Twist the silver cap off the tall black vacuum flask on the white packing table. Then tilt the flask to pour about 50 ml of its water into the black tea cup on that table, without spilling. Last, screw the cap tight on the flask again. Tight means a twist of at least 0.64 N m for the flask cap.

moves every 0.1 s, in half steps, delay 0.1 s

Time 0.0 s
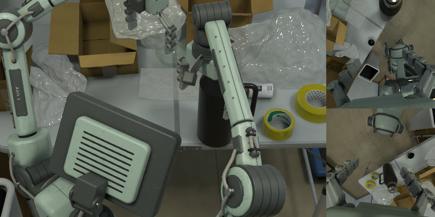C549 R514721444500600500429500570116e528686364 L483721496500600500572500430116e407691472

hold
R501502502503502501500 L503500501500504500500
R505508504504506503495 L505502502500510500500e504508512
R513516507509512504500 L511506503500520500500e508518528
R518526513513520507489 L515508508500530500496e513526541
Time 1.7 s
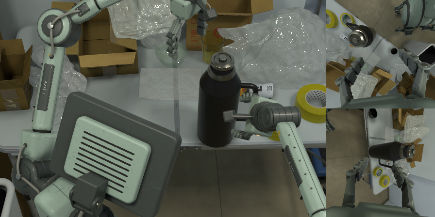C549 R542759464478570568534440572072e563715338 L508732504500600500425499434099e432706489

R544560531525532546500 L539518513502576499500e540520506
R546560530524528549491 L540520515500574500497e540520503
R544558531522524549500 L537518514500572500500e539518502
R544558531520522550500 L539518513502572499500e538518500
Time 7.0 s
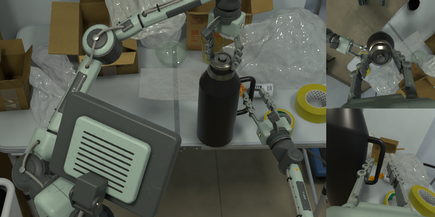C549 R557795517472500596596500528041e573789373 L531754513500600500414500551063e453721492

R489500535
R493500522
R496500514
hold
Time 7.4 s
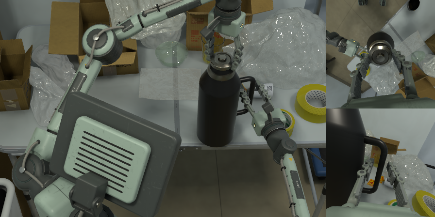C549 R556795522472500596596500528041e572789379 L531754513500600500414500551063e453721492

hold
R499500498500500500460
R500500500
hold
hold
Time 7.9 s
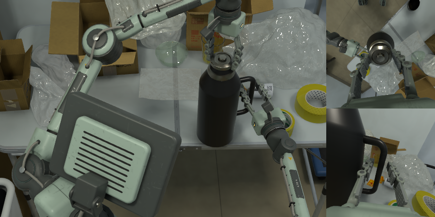C549 R556795522472500596596500528034e572789379 L531754513500600500414500551063e453721492

hold
hold
hold
hold
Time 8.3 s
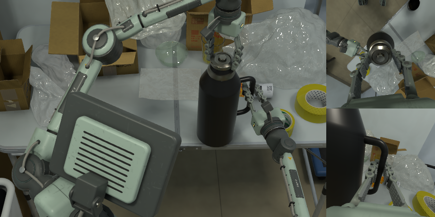C549 R555795522472500596596500528013e572789379 L531754513500600500414500551063e454721492

hold
hold
L500500500500490500500
L500500500500478500500e498494496
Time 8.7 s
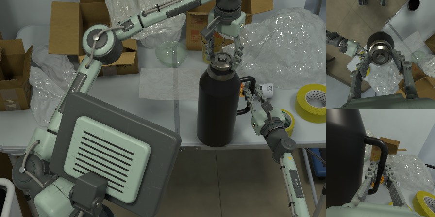C549 R555795523472500596596500528011e572789379 L531754512500600500413500550063e454721492

R504500498500502500500 L500500500500462500500
L499500503500448500500
L499500503500432500500
L500500504500418500500e496490493
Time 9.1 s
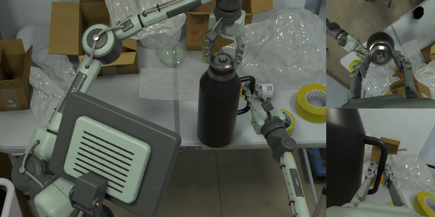C549 R555795523471500596596500529011e571788379 L531754512500600500402500520063e453721491

L500500504500406500500
L499500503500398500500
L501500502500398500500e499490494
L501500502500398500500
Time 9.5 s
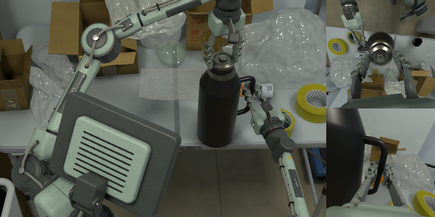C549 R555795523473500596596500527011e572789379 L531754512500600500414500449063e453718490

L501500502500396500500e500490491
L501500502500396500500
L504500503500398500500e500490491
L504500503500398500500
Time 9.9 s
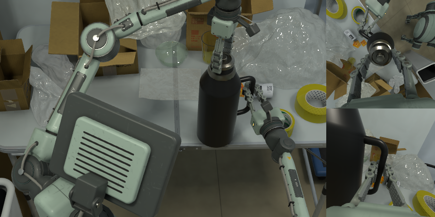C549 R555795523473500596596501527011e572789379 L531754512499600500475500403063e453716488

L502500504502396499500
L501500502502398499500e497488490
L502500504502398499500
L502500504502398499500e499488489
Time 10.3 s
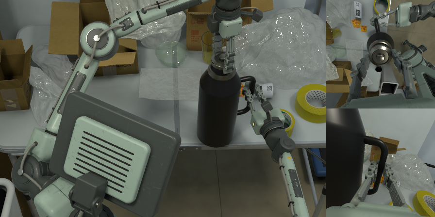C549 R555795523473500596596501527011e572789379 L531754512499600500550500413063e453714487

L502500504500396500500
L502500504502396499500e499486489
L502500504502398499500
L500500504502398499500
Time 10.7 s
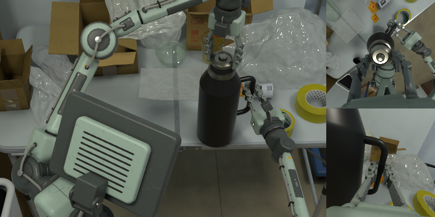C549 R555795523473500596596501527011e572789379 L531754512500600500596500474063e453712484

L500500504502398499500
L500500504500396500500e498506505
L500498504500396500500
L500498504500398500500
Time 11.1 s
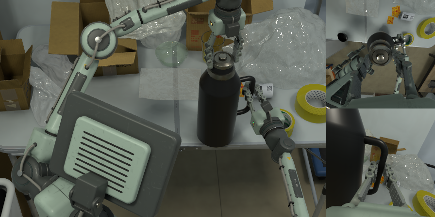C549 R555795523473500596596500527011e572789379 L531754512500600499587501549063e453712485

L499498503502398499500e497500504
L501498502502400499500
L499498503500412500500
L499496503500428500500
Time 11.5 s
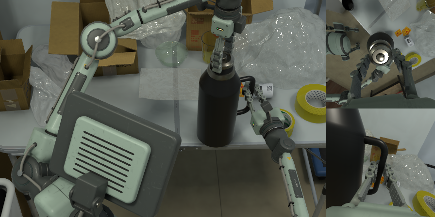C549 R555795523473500596596500527011e572789379 L531754512500600499532500595063e453712484

L499492503500458500500
L499486503
L500472500e512492484
L501460497
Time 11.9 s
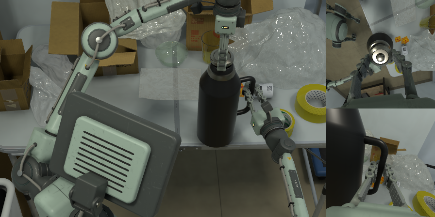C549 R555795523473500596596500527011e572789379 L531750513500600499514501599063e454711483

L501460497
L500470500
L502486499
L502496499
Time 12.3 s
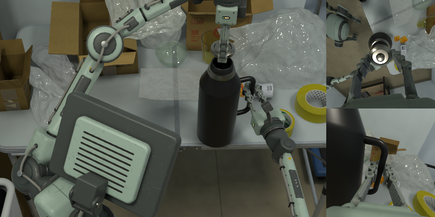C549 R555795523473500596596500527011e572789379 L531744513500600499514501599063e457710480

hold
hold
L489500501504502498500
L477502503504506495500
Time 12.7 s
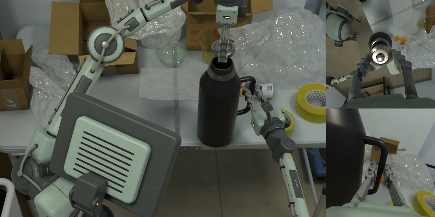C549 R555795522473500596596500527011e572789379 L530744513500600501515499599063e456709480

L457502505505512488500
L439506505507518483500
L420510507511522478500e349478531
L411516507513524477500e339494525
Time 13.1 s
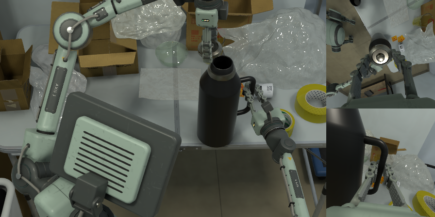C549 R555795522473500596596500527011e572789379 L517745514514599507527490596063e429704487

R500498500501500497500 L407524505514524479500e342520528
R496494497500500496500 L408532506516526480500e351554535
R489488497502500492500 L410536505517524482500e360576532
R482482496502498487500 L412540504516524483500e369596527
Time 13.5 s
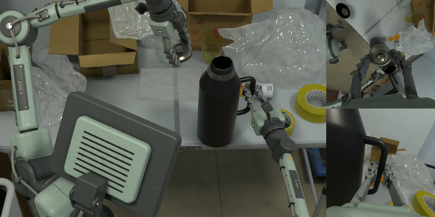C549 R555795522473500596596499527011e572789378 L497752516533593515541472587063e395714495

R476476493505498484500 L412544506517522482500
R472472490506500481500 L415550507518520483500e387616506
R467466488507500478500 L419552505519520485500e400626495
R464462488507498478500 L420556507519518485500
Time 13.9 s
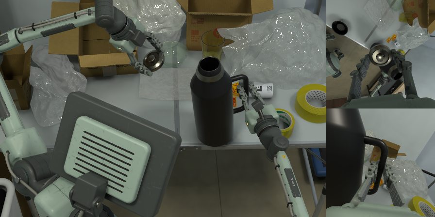C549 R548789520473500596595484526011e573786377 L478763518549584522549453574063e369741497

R462454489507498478500 L421560506517518486500
R461450487507498480500 L425560504518516488500
R463448486507498483500 L428562505520514487500
R461450487505498488500 L429564504520514487500
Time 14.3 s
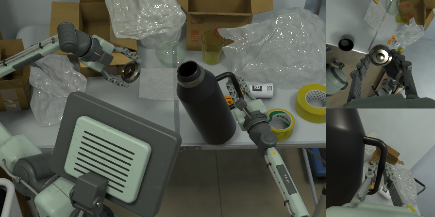C549 R540782518473501596589463526011e575780376 L462776520562574527550436558063e351772486

R467456490503500494500 L429566504519514490500e462636412
R476468493503500496500 L434566504519512490500e477628403
R486478494501500497500 L443560503518510491500e488604406
R488482495500498500500 L451550501514508492500e494576417
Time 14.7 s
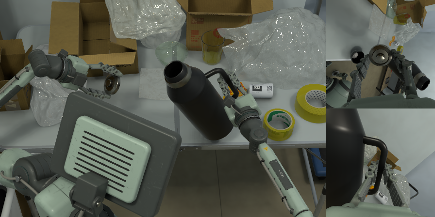C549 R534776517473500596586455524011e576774376 L448791521571563531549424543063e345800464

L466534500509506495500e499548444
R499490498500500504500 L479520500506502499500e503526467
L491510500
L497502499500500500500
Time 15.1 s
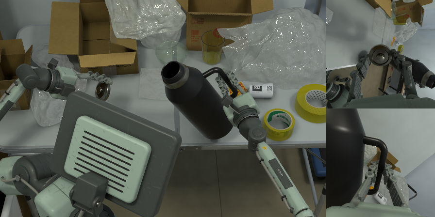C549 R534775516472500596585454524011e576774376 L443796522573560532548421538063e345808455

hold
hold
hold
hold
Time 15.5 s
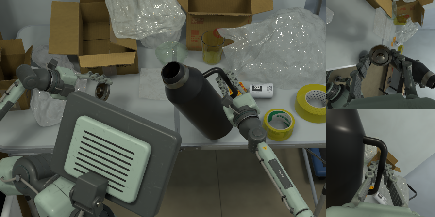C549 R534775516472500596585454525011e576774376 L443796522574560532548421538063e345808456

L498498496
L498496496
hold
hold
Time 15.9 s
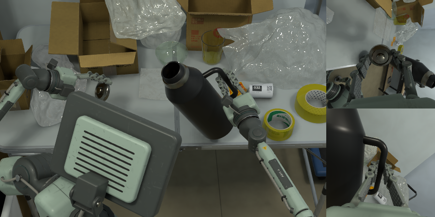C549 R534775516472500596585454525011e576774376 L442796521574560532548421538063e345808456

hold
R496492497
R491490496499500503500
R486488496501500497500
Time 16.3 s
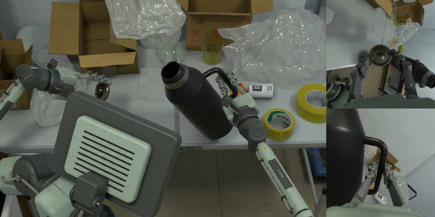C549 R533775516472500596585453524011e576773376 L443796521574560532548421538063e345808456

R482486496502500495500
R478486496502498495500
R474486498502498492500
R471486502503498489500e496494514
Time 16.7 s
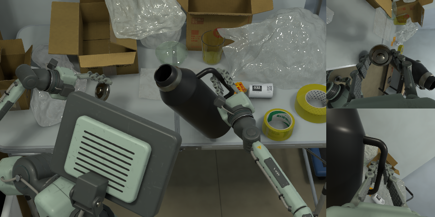C549 R529774516472500596580445524011e575771377 L442796521574560532548421538063e345808456

R469486505504498486500e496494514
R468488508506498486500e495490516
R467488511506498486500e491488525
R468492513505496484500e492488523
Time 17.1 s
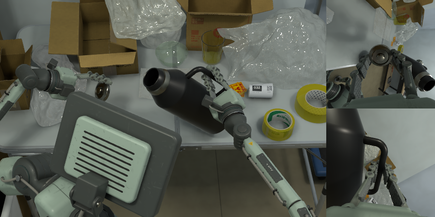C549 R522773518471500596572434522011e574770382 L442796521574560532548421538063e345808456

R467492515507496483500e488488529
R469498519506496481500
R467500520506496481500
R471498518507496480500
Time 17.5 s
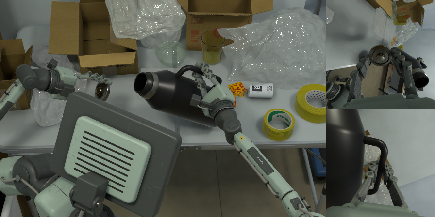C549 R515773523468500595560422520011e571769388 L442796521574560532548421538063e345808456

R469500514507496480500 L499498498
R471504513507496480500
R473506512507496480500
R478508510507498480500
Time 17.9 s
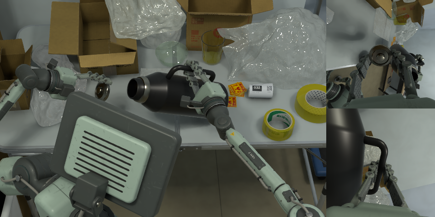C549 R508776527465500594546413517011e568771393 L442796521574560532548421538063e345808456

R481508508507498480500
R482508505507498480500
R485506501507498483500
R486506499507498483500
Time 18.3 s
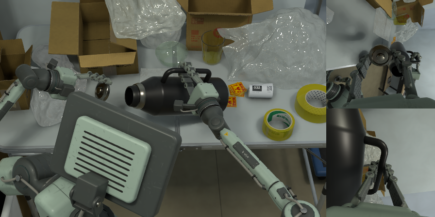C549 R505779528463500593533407513011e567773396 L442796521574560532548421538063e345808456

R486508496507500483500
R488508495507500483500
R487508493506500486500
R488506495506500486500
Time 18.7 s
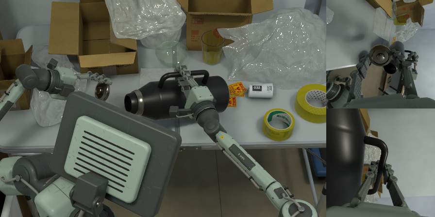C549 R502783528464500593523403509011e566773397 L442796521574560532548421538063e345808456

R487506493504500486500
R492502493505500488500
R493502495505498488500
R494502497504498491500
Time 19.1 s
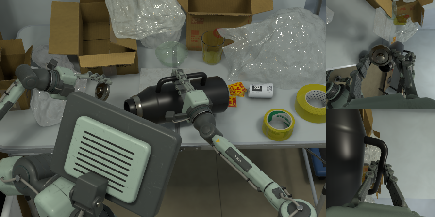C549 R500785527463500593516401506011e566774397 L442796521574560532548421538063e345808456

R494500497504500491500
R494498497502500492500
R495496496502500492500
R496496497503500494500
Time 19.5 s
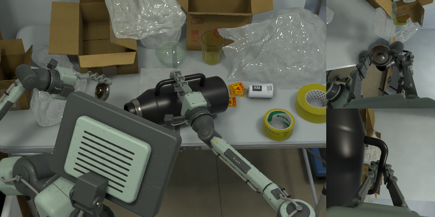C549 R499787527463500593512401505011e566774398 L442796521574560532548421538063e345808456

R496494497503500494500
hold
R499492498
hold
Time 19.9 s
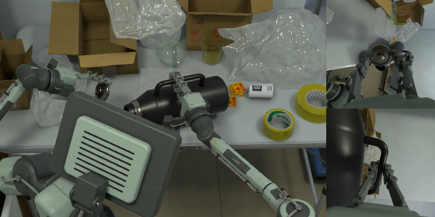C549 R498787526463500593511401505011e566774398 L442796521574560532548421538063e345808456

hold
hold
hold
hold
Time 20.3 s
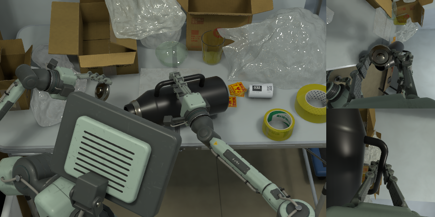C549 R498787526463500593511401505011e565774398 L442796521574560532548421538063e345808456

hold
hold
hold
hold
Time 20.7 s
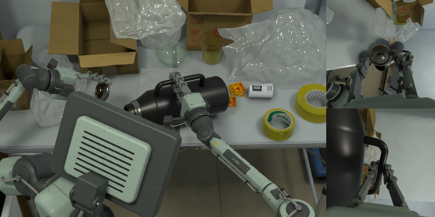C549 R498787526463500593511401505011e565774398 L442796521574560532548421538063e345808456

R496492497503500494500
R495494496
R496494497503500494500
hold
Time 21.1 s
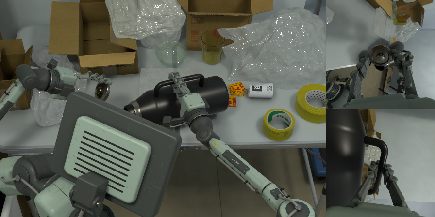C549 R498788526463500593509400504011e565774398 L442796521574560532548421538063e345808456

hold
hold
hold
hold
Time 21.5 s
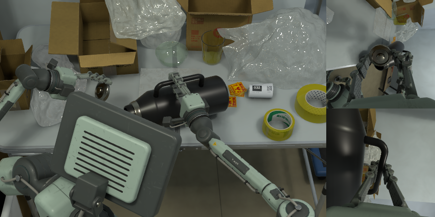C549 R498788526463500593509400503011e565774398 L442796521574560532548421538063e345808456

hold
hold
hold
R496492497502500495500
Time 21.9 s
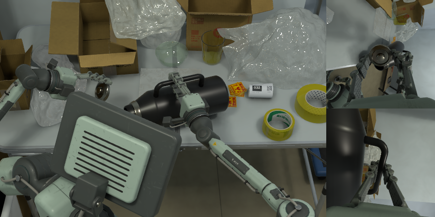C549 R498788526463500593509400503011e565774398 L442796521574560532548421538063e345808456

R495492496502500492500
hold
hold
hold
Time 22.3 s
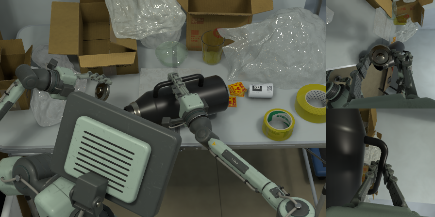C549 R497788526463500593507400503011e565773398 L442796521574560532548421538063e345808456

hold
hold
hold
hold
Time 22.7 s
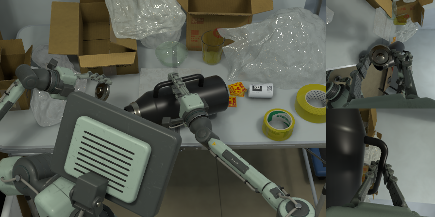C549 R497788526463500593507400503011e565773398 L442796521574560532548421538063e345808456

hold
R496490497503500494500
R494488497
R496488497503500494500
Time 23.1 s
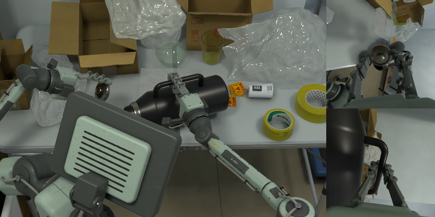C549 R497787526463500593506400503011e565773398 L442796521574560532548421538063e345808456

hold
hold
R499492498
hold
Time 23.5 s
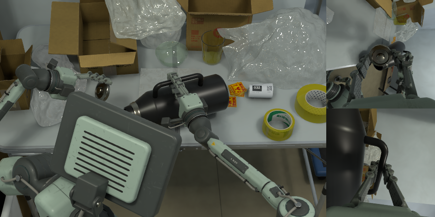C549 R497787526463500593505400502011e565772398 L442796521574560532548421538063e345808456

hold
hold
hold
hold
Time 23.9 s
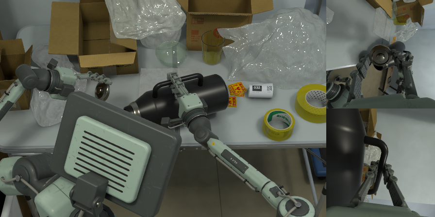C549 R497787526463500593505400502011e565772398 L442796521574560532548421538063e345808456

hold
R496490497502500495500
R495488496502500492500
R496488497
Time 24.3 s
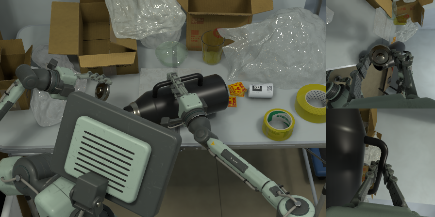C549 R496787525463500593504400502011e565771399 L442796521574560532548421538063e345808456

hold
hold
R499492498503500496500
hold
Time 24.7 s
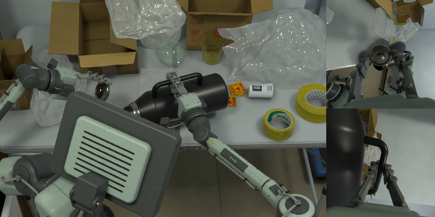C549 R496787526463500593504400502011e565771399 L442796521574560532548421538063e345808456

hold
hold
hold
hold
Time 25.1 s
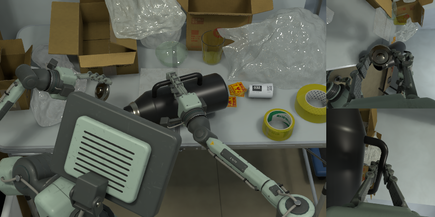C549 R496787526463500593504400502011e565771399 L442796521574560532548421538063e345808456

hold
hold
R498490496503500494500
R495488496
